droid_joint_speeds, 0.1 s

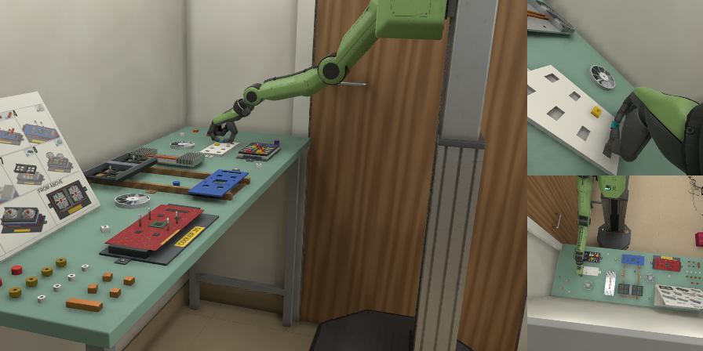R joints 31 6 44 -32 -4, 658 -241 7, 10 -14 -99, 99 1 10, 3, tips 17 33 106, 18 60 108, 7 43 69, -10 41 60. Torso joints 824. Base. Camera -4 1564 454, 26 -92 -28, -96 -28 3

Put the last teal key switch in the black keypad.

[0.00, 0.00, 0.00, 0.00, 0.00, 1.00, 0.000, 0.000, 0.000, 0.000, 0.000, 0.000, 0.000, 0.000, 0.000, 0.000, 0.000, 0.000, 0.000, 0.000, 0.000, 0.00]
